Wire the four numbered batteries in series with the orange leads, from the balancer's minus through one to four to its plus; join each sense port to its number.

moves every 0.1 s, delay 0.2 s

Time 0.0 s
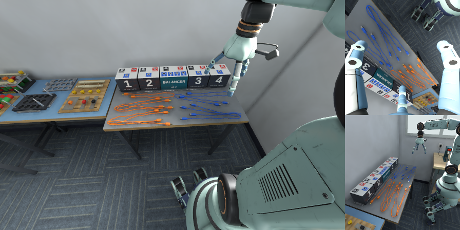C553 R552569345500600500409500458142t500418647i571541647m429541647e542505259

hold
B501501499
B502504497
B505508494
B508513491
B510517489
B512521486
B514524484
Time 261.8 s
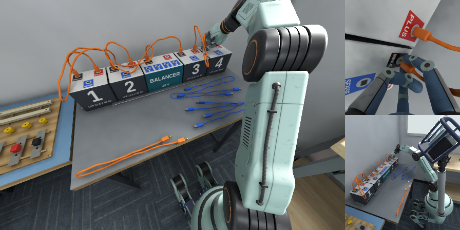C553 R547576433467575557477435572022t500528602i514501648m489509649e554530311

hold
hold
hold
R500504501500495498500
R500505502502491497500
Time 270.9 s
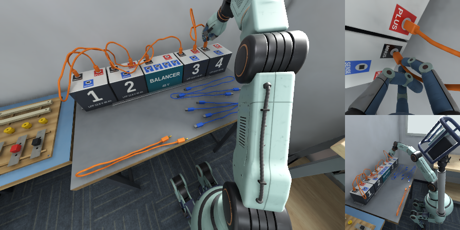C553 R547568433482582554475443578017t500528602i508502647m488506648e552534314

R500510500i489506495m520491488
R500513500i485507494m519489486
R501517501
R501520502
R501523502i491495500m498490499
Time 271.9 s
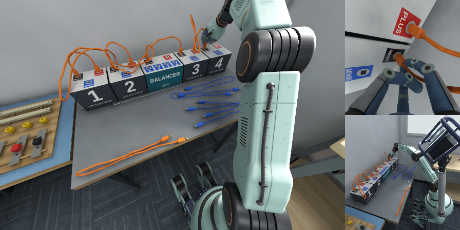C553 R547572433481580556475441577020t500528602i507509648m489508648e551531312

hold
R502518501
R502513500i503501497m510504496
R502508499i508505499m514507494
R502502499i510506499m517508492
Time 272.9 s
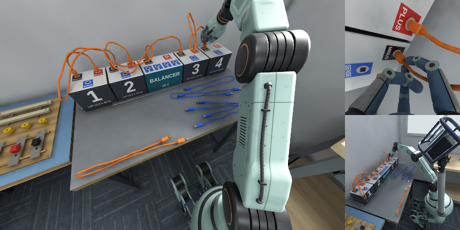C553 R548571433482582554475443578020t500528602i514507646m496509645e551533313

Rm507484495
Rm506483495
hold
Ri508503497m496497498
Ri513505498m489508500
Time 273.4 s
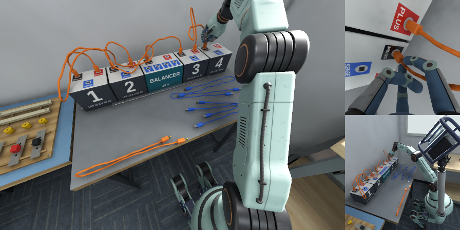C553 R547570433482582554475443578016t500528602i512503645m493501647e551533313

Ri514507499m491513500
Ri506504502m493516499
Ri499503503m495509500
Ri495502502m497502500
Ri495502502m498498501
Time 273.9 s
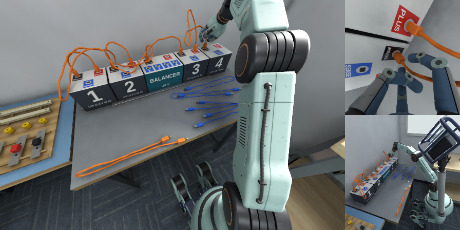C553 R547570433482582554475443578032t500528602i524508643m484510647e551533313

hold
hold
Rm501499500
hold
hold
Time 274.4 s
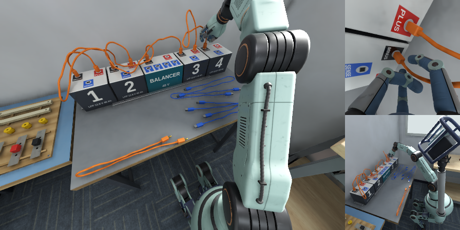C553 R547570433482582554475443578032t500528602i519510647m481511647e551533313

hold
hold
hold
hold
R504498488
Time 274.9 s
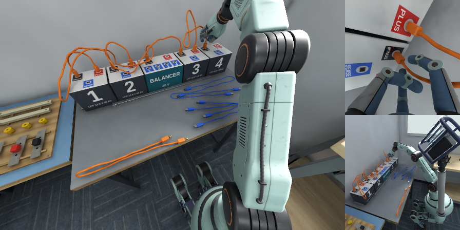C553 R547570433482582554475443578031t500528602i519510647m482511647e551533313

R508493475
R510483467
R508476467
R501467470
R492462471
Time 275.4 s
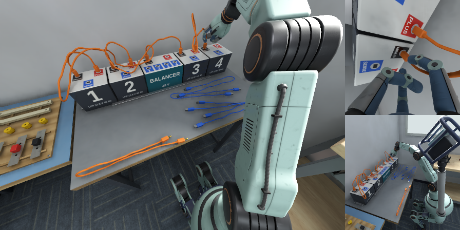C553 R550567424482582555475443578031t500528602i518510647m482510647e551525304

R485467466
R480479460499499500500
R477489455498497497500
R476498455496494494500
R475504455493488489500
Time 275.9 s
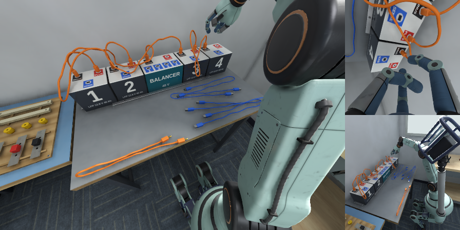C553 R545550405482582554475443578031t500528602i518510647m482510647e547514286

R476508457491484485500
R476511459491483484500
R476512459491483484500
R477514458490483484500
R477516458490483483500
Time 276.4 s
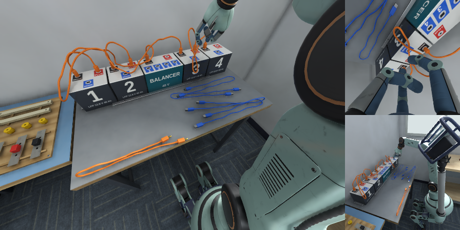C553 R533552381490590542447460574031t500528602i518510647m482510647e543507268

R477518460491483483500
R476519459491483484500
R477519459490483484500
R477521459490482484500
R477522459490482484500
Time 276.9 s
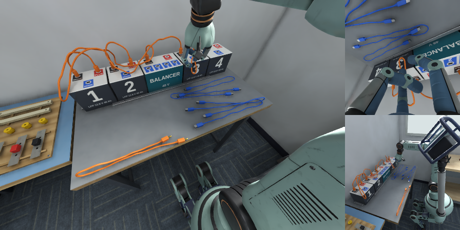C553 R521562357509596527417492556031t500528602i518510647m482510647e545505259

R479522460490483484500
R479523460490483484500
R479524459491483484500
R479525458491483484500
R480525459490484483500
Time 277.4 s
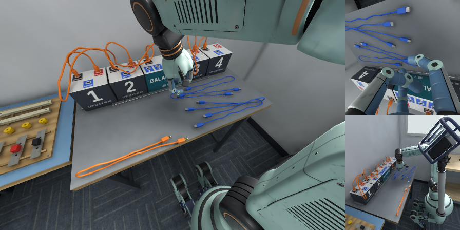C553 R511572337530594518407524528031t500528602i518510647m482510647e548505260

R481526459490484483500
R483526458491484484500
R486526457491485486500
R489526457492488489500
R495520465495494494500
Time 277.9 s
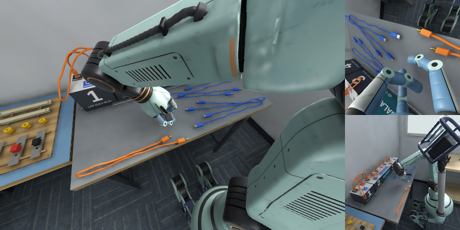C553 R500586312555581518419557490031t500528602i518510647m482510647e541507267

R501514474
R502507487
hold
hold
R500500500
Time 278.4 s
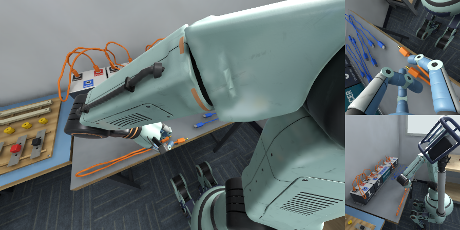C553 R498595295562576520428565476031t500528602i518510647m482510647e536508268

R502501500
R507505502
R514510504
R520516506501500501500
R522520506
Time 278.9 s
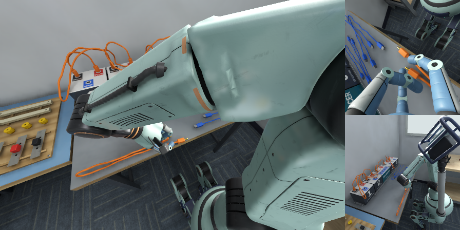C553 R499596296562576519427565476031t500528602i518510647m482510647e537508268

R517520504
R509516502
R503510501
hold
Rm499501500
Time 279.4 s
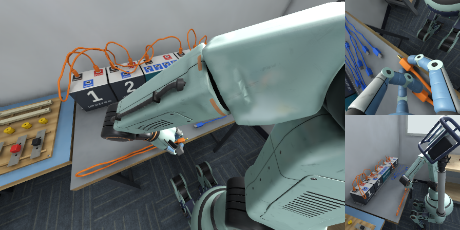C553 R508606298561577520427564477031t500528602i518510647m482510647e539508267

Rm498502501
Rm498503501
R500498500m497504502
R500496500m497505502
R500497500m497505502
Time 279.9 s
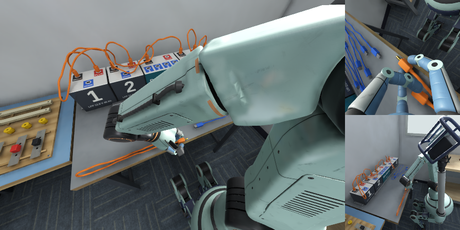C553 R508606298561577520427564477030t500528602i518510647m482510646e539508267

Rm500501500
R500502500m502497499
R500503500m503494497
R500503500m504494497
Rm502497498
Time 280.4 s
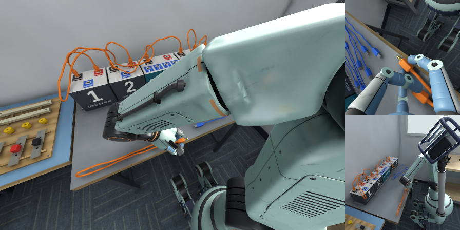C553 R508606298561577520427564477032t500528602i518510647m481511647e539508267

R500500500m500501501
hold
Ri491495500m510496500
Ri488494499m512494499
Ri487493498m512494498
Ri485493495m515493495
Ri483494493m518495493
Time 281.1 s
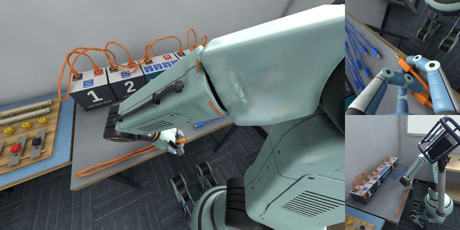C553 R508606298561577520427564477024t500528602i515508648m487506647e539508267

hold
Ri483497493m517498493
Rm516499493
hold
hold
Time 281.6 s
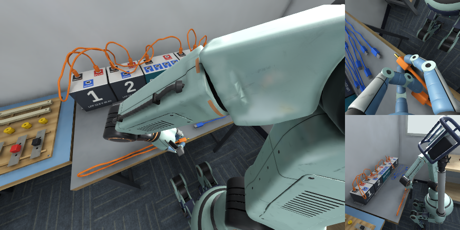C553 R508606298561577520427564477021t500528602i515504649m488502648e539508267

hold
R502488497
R505474494500501501500
R506464497505500504500
R506459503511500507500
R506459512516500510500
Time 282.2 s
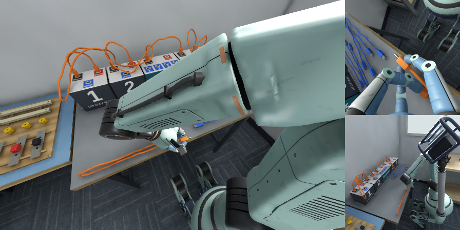C553 R509599297560578520426563478021t500528602i515504649m488502648e543507266

R505463520518500512500
R503466527519501515500
R502470532519502516500
R500475536518503517500
R499477539517503518500
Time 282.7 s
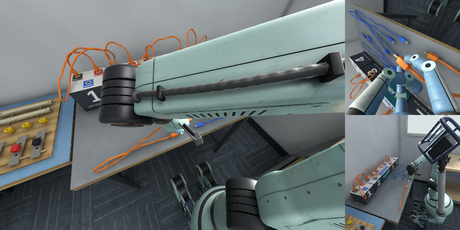C553 R511580306544580542414550494021t500528602i515504649m488502648e565506259

R499480540515504518500
R497483542515505520500
R496486543513506521500
R496487543511506521500
R495489545510507522500
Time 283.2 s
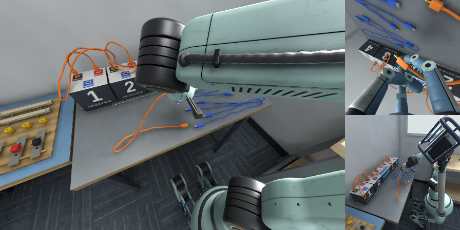C553 R510567330519574564402513514021t500528602i515504649m488503648e574507249

R495492545509508522500
R494493545507508523500
R494495544505508524500
R493496544503508524500
R493498543501508523500
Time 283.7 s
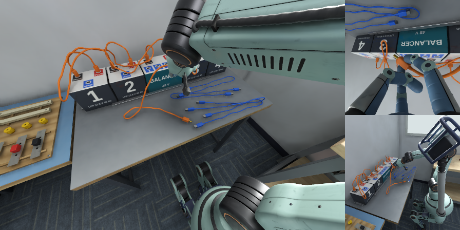C553 R507562355499568573409470527021t500528602i515503649m489503648e564505242

R492500543500509523500
R492502543499509524500
R492503541498508524500
R492504541497507524500
R492505539496506524500
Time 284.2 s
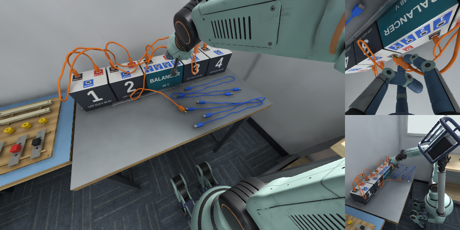C553 R502561377483565574435436541021t500528602i515502649m489504648e550504251

R491506538495506523500
R489509540496505519500
R488511540497504514500
R489510533498502508500
R490509524
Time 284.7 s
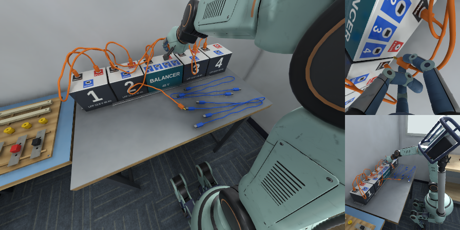C553 R496564399466561572468421552021t500528602i515500648m489505648e542508269

R494505512
hold
R500500500
hold
hold
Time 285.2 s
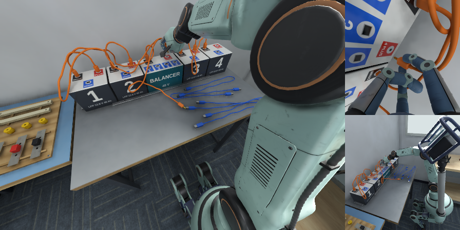C553 R492567407464560571473420554021t500528602i515500648m489506648e539512281

R500500500498500503500
R501500500495500506500
R501501501493500508500
R501501502491500509500
R501501502490500509500
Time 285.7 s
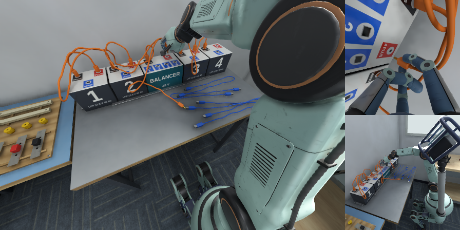C553 R492568407460561568477421557021t500528602i515500648m489506648e539512281

R501500501491500510500
R501500501493499508500
R500500501495499506500
R500500500497500503500
R500500500
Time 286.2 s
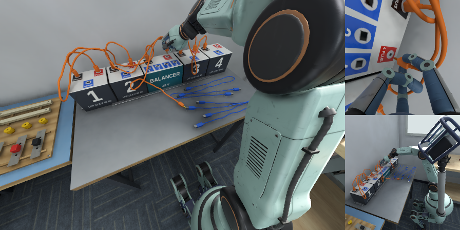C553 R493568408450564558488428569021t500528602i515499648m489507648e539514286

hold
hold
hold
R500505500498500502500
R501510500496500504500
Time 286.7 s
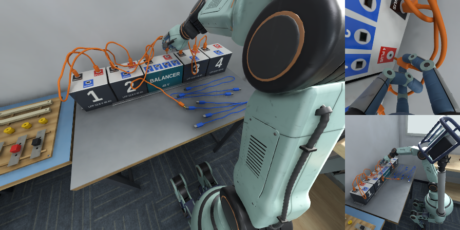C553 R493568408449564557490429570021t500528602i515499648m489507648e539515287

R501510500
R500508500499500501500
R500506500
R500505500
hold
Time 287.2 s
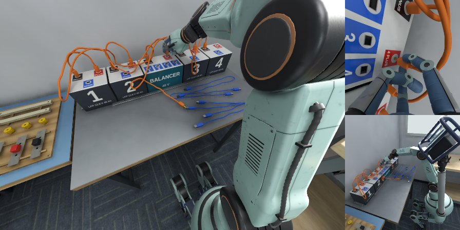C553 R493572408446564555492432573021t500528602i515499648m489507649e540516288

hold
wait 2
R500505500
R500509500
R500511501
R500511501
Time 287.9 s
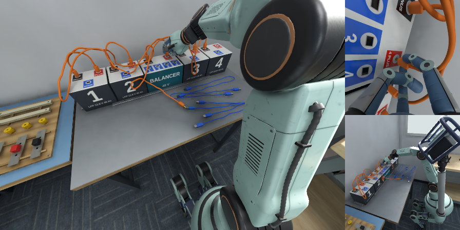C553 R493573408446564555492432572022t500528602i515499648m490508649e539516289

hold
hold
R499506501
hold
hold
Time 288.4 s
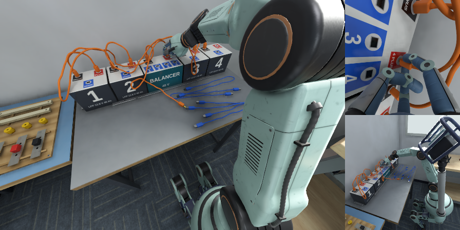C553 R493576408446564555493431572023t500528602i515500648m492512648e539516289

R499506501503496496500
R499505501506491492500
R499505502507489491500
R499505502507488491500
R498505501507489491500
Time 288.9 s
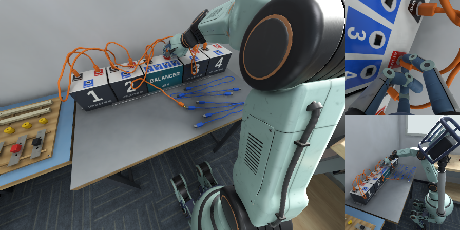C553 R493576408446564555485428568023t500528602i515500648m491512648e539516289

R498506501508489490500
R498505502508489491500
R498505502507489491500
R498506502504493494500
R498506501
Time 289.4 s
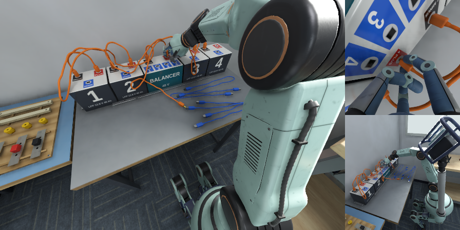C553 R492576408445564554458423549022t500528602i514502648m488509649e539516290

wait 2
Ri504503500m498502499
Ri509505499m490506499
Ri509505499
Ri510506499m490506499
Ri506506500m494502499
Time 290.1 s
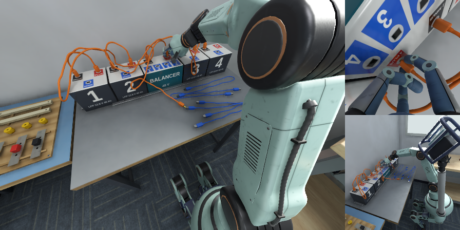C553 R492576408445564553454423545024t500528602i515504648m486510649e539517291

Ri502505500m498500499
Rm500498499
Ri499502500
Rm501499500
hold
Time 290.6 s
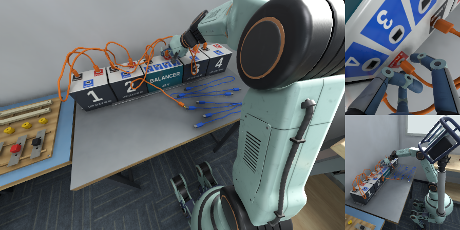C553 R492577408445565553454424545039t500528602i524512647m476514647e539517291

hold
hold
R499497500498499497500
R499494501495500495500
R499491502492501493500
R498490502491501491500
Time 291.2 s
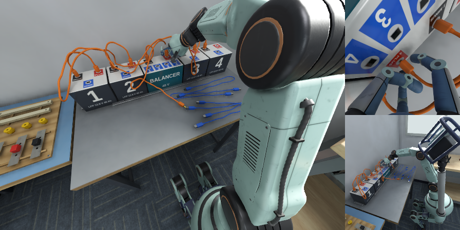C553 R492576408447567551451426547038t500528602i523513647m477513647e539517291

R498489502490502490500
R498488502490502490500
R498488502490501490500
R497489502491501490500
R498491501493501492500
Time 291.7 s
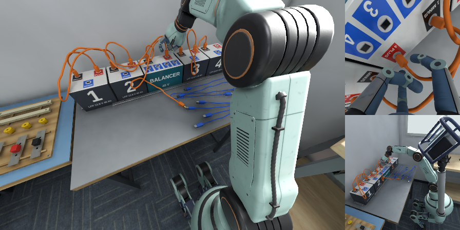C553 R492571409461583539442445560038t500528602i523513647m477512647e537522298

R498493500494501494500m500501500
R499496500
R499498501
hold
hold
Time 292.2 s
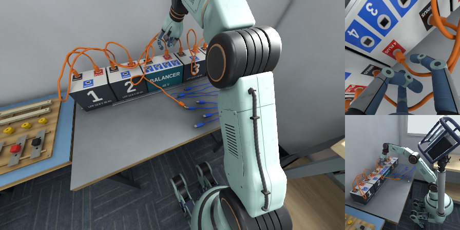C553 R492568409471591531438458566037t500528602i523513647m477512647e533530307

hold
Ri492496500m509496500
Ri487493500m514493500
Ri486493500m514493500
Ri489494499
hold
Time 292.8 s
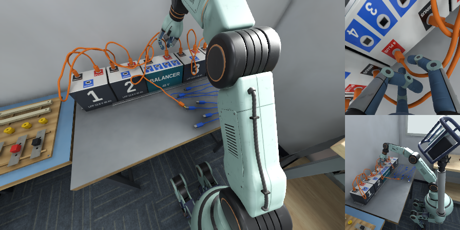C553 R492568409471591531438458566029t500528602i518510647m484508647e533530308

hold
hold
hold
hold
hold
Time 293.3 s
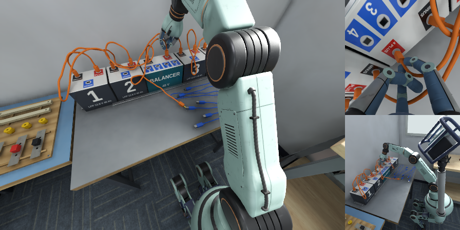C553 R492568409471591531438458566017t500528602i510505648m491504647e533530308

R500505500
R500510500
R500512500m503500498
R500513500i495497498m505499498
R500516501i492494497m507497497
R500516501i490491496m508496496
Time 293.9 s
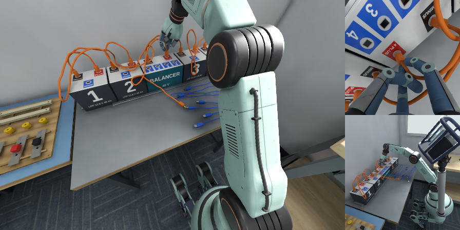C553 R491570409471590531438457566018t500528602i510507648m491506647e533530307

R500517502i489487494m511493495
Ri488484492m513491493
Ri487480491m515489492
hold
R501516502
R501512502
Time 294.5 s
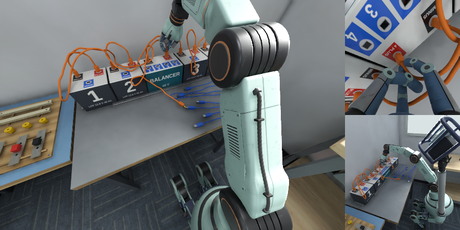C553 R491570409470589533438455565017t500528602i508507648m490505648e533528306

R501506502
R501501501
R502497500
R502496499i498502497m505505498
Ri499506497m507509497
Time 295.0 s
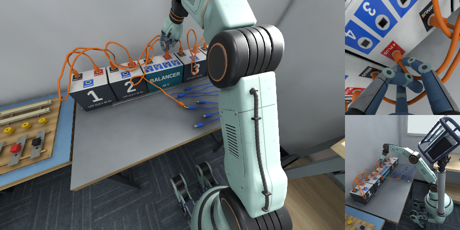C553 R491570409470590532438457566015t500528602i508503648m490501648e533530307

Ri500511498m508512496
Ri496509495m508510495
Ri493504496m503502498
Ri495497499m499496501
Ri498493501m497493502
